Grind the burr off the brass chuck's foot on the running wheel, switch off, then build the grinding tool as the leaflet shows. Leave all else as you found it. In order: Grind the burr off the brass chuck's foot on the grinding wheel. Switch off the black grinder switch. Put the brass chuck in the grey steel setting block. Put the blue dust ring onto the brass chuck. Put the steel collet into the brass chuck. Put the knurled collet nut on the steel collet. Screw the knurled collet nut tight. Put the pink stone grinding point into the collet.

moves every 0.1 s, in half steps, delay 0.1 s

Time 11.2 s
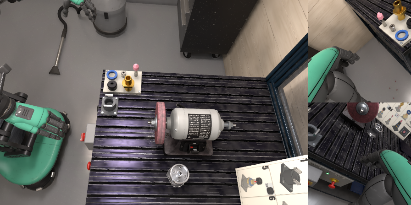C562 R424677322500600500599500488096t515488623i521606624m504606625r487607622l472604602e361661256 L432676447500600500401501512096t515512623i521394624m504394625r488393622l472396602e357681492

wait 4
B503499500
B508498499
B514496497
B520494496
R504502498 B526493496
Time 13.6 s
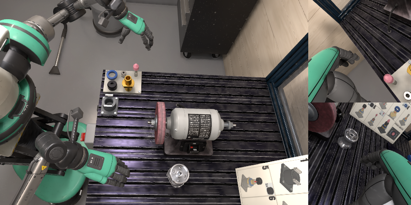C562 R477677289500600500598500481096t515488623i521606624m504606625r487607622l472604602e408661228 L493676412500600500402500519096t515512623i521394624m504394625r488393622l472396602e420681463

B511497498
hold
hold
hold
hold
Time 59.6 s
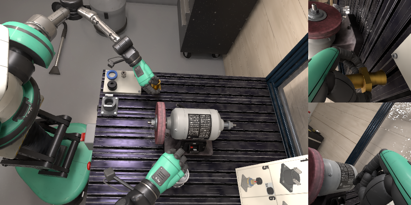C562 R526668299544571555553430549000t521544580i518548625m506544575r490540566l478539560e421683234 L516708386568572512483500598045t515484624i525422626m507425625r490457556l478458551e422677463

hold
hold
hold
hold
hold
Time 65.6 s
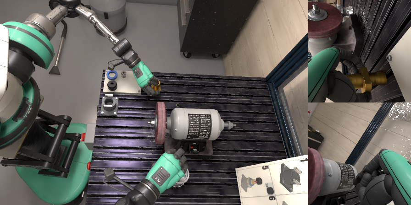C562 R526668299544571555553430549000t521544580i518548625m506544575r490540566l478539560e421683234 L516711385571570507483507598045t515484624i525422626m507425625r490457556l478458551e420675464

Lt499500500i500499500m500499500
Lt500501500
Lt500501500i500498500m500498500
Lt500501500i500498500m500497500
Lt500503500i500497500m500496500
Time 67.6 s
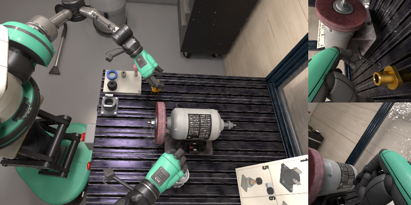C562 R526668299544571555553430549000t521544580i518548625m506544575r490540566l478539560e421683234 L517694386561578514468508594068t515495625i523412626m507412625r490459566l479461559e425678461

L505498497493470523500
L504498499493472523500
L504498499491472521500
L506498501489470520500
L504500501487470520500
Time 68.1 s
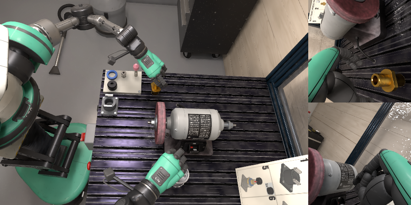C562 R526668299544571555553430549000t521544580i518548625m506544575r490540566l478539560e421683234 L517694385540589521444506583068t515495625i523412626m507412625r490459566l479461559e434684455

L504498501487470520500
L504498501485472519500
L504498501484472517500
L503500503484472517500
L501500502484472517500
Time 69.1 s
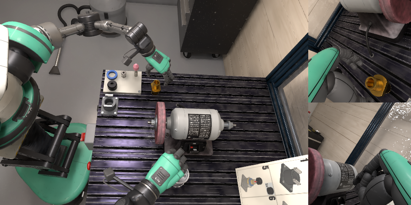C562 R526668299544571555553430548000t521544580i518548625m506544575r490540566l478539560e421683234 L517695386503600504410501545068t515495625i523412626m507412625r490459566l479461559e442687448

L500500500495490505500
hold
hold
hold
hold
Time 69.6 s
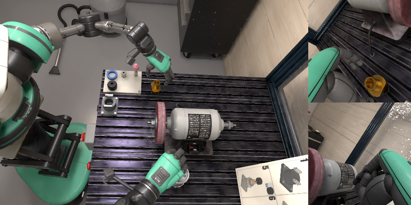C562 R526668299544571555553430548000t521544580i518548625m506544575r490540566l478539560e421683234 L517695386500600501408500539068t515495625i523412626m507412625r490459566l479461559e443688447

hold
hold
hold
hold
hold
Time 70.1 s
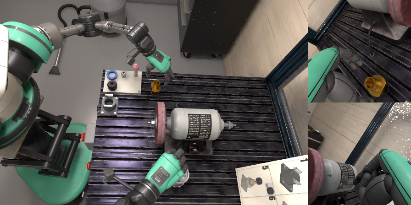C562 R526668299544571555553430548000t521544580i518548625m506544575r490540566l478539560e421683234 L517695386500600501408500539068t515495625i523412626m507412625r490459566l479461559e443688447

hold
hold
hold
hold
hold
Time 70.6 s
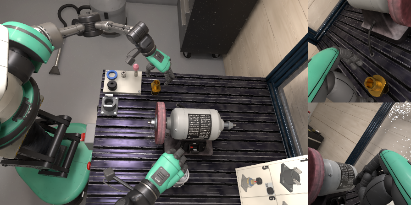C562 R526668299544571555553430549000t521544580i518548625m506544575r490540566l478539560e421683234 L517695386500600501408500539068t515495625i523412626m507412625r490459566l479461559e443688447

hold
hold
hold
hold
hold
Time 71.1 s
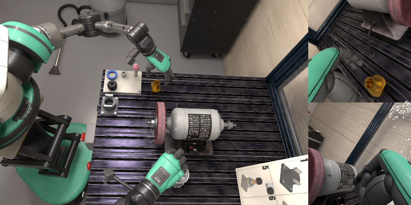C562 R526668299544571555553430548000t521544580i518548625m506544575r490540566l478539560e421683234 L517695386500600501408500539068t515495625i523412626m507412625r490459566l479461559e443688447

hold
hold
hold
hold
hold
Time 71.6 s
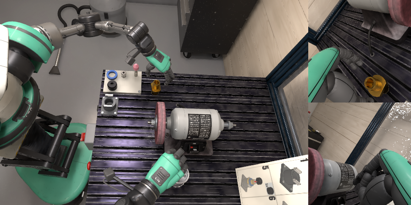C562 R526668299544571555553430549000t521544580i518548625m506544575r490540566l478539560e421683234 L517695386500600501408500539068t515495625i523412626m507412625r490459566l479461559e443688447

hold
hold
hold
hold
L498516500t500496500i500502500m500505500
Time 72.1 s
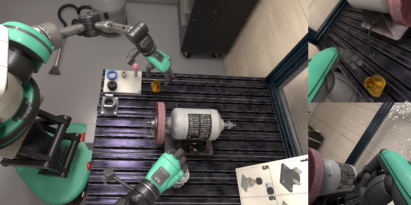C562 R526668299544571555553430549000t521544580i518548625m506544575r490540566l478539560e421683234 L517695386500600501408500539068t515495625i523412626m507412625r490459566l479461559e443688447

L496534499t500491500i500508500m500510500
L496546501t500489500i500510500m500511500
L498548501t500491500i500510500m500505500
L498544501t500497500i500504500m500503500
L498536500t500497500i500503500
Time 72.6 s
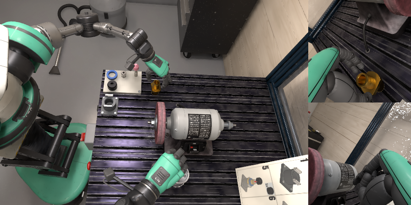C562 R526668299544571555553430549000t521544580i518548625m506544575r490540566l478539560e421683234 L517704386500600501408500539047t515484625i523422626m507422626r490459566l479461559e440690449

L498520500t500494499i500504499m500505499
Lt500499500i500501500m500501500
hold
Lt500502500
hold
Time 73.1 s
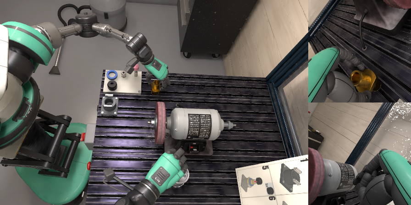C562 R526668299544571555553430549000t521544580i518548625m506544575r490540566l478539560e421683234 L517708386500600501408500539043t515482625i523424626m507424625r490459566l479461559e438691450

hold
Lt500496500i500505500m500504500
Lt500490500i500511500m500510500
Lt500488500i500514500m500513500
Lt500489500i500507499m500511499
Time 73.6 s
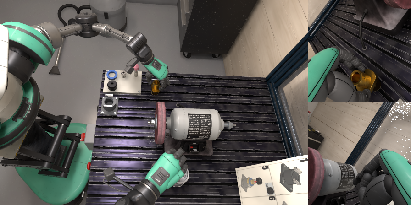C562 R526668299544571555553430549000t521544580i518548625m506544575r490540566l478539560e421683234 L517708386500600501408500539031t515477624i523431626m507430626r490459566l479461559e438691450

Lt500497500i500502499m500501499
Lt500494498i499506498m499503498
Lt501485495i499511497m499508496r500500498l500499498
Lt502476491i498516495m499514495r500500497l501500497
Lt503475491
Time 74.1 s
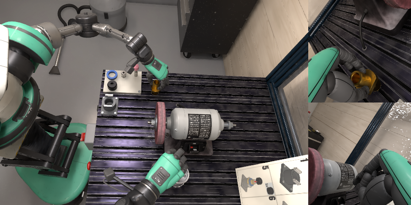C562 R526668299544571555553430548000t521544580i518548625m506544575r490540566l478539560e421683234 L517708386500600501408500539023t515472624i524435625m506434625r490459565l479461558e438691450

Li498516495r500500497l501499497
L498494500m500513495r500500497l501499498
L498482500l500500498
L500470500498500500500r500500497l500500498
L500462500498500500500
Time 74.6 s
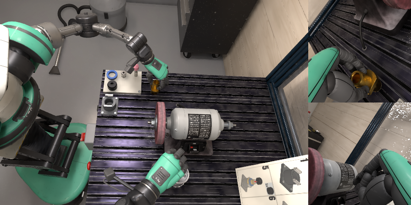C562 R526668299544571555553430549000t521544580i518548625m506544575r490540566l478539560e421683234 L517707386499600501408499539021t515472624i525436625m506435625r490459560l479460555e438691450

L500464500t503475491m499512495r500499497l500499498
L498476500
hold
Lr499499498l500499499
hold
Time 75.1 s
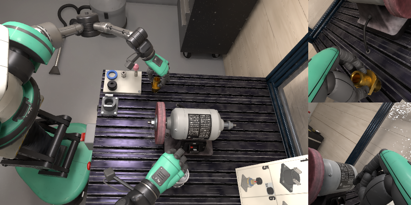C562 R526668299544571555553430549000t521544580i518548625m506544575r490540566l478539560e421683234 L517702386499600500408500539021t515472624i525436625m506435625r490459557l479459552e440690449

hold
hold
hold
L498494500
hold
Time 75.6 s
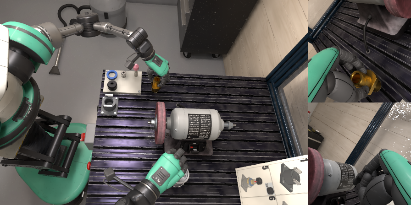C562 R526668299544571555553430549000t521544580i518548625m506544575r490540566l478539560e421683234 L517702386500600500408500539021t515472624i525436625m506435625r490458556l478459551e440690449

hold
hold
hold
hold
hold
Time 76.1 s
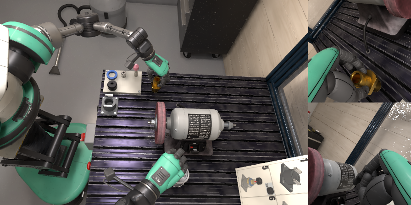C562 R526668299544571555553430549000t521544580i518548625m506544575r490540566l478539560e421683234 L517702386500600500408500539021t515472624i525436625m506435625r490458556l478459551e440690449

L498468500
L499440498498504500500e518480494
L501412488497514497500t504474491i496515495r500499499l500499499
L501404480497524495500
L502410474495532495500
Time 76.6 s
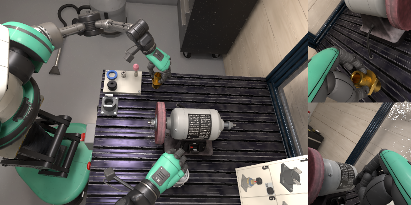C562 R526668299544571555553430549000t521544580i518548625m506544575r490540566l478539560e421683234 L517690384500600499410501544021t515472624i524436626m506435625r490457556l478458551e443687447

L502426472493536494500
L502440472491538494500
L502444472491538494500
L500446471491538494500
L501446469491538494500
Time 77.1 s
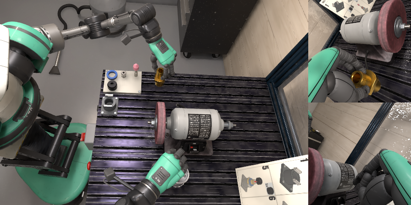C562 R526668299544571555553430549000t521544580i518548625m506544575r490540566l478539560e421683234 L518674377504600492429508570021t516472624i524436626m506436625r490457555l478458550e451683440

L503446470491536494500
L503448470493536494500
L502448472493538494500
L502448472491538494500
L502446472491538494500
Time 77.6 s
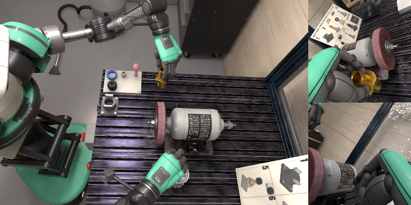C562 R526668299544571555553430549000t521544580i518548625m506544575r490540566l478539560e421683234 L519661370505599484456516588021t516472624i524436626m506436625r490457555l478458550e458678431

L503446470493536494500
L503448468493536494500
L503454462493536494500
L500468445493534494500t502474491m500511496
L500482430493530494500
